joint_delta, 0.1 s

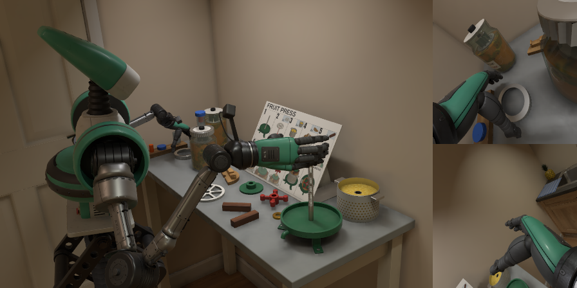R joints -3 47 48 129 -121 55 -93, 468 -426 411, 80 58 -15, 59 -81 7, 96, tips 15 -12 123, 21 106 124, 4 106 125, -13 107 122, -28 104 102. L joints -22 48 39 106 42 -66 19, 386 581 51, 2 2 -100, -87 -50 -3, 96, tips 15 22 118, 21 -115 119, 4 -116 120, -13 -116 116, -28 -113 96. Torso joints 280. Base. Camera 1 -1362 820, 25 90 -36, 95 -30 -8

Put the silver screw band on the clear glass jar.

L501491481475501537475500t500489504i500507503m500504501r500508504l500507505 B500500500
